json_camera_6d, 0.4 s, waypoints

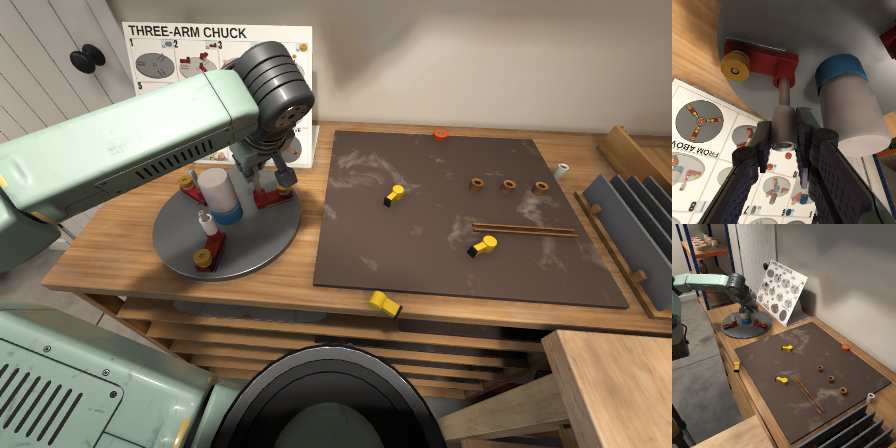R -158 -110 548, -37 17 91, -77 50 -40, 21. Camera 1338, 0 -63 -78
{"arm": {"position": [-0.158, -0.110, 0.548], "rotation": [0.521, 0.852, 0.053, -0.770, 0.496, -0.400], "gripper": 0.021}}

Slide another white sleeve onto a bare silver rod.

{"arm": {"position": [-0.158, -0.086, 0.577], "rotation": [0.521, 0.852, 0.053, -0.771, 0.496, -0.400], "gripper": 0.012}}
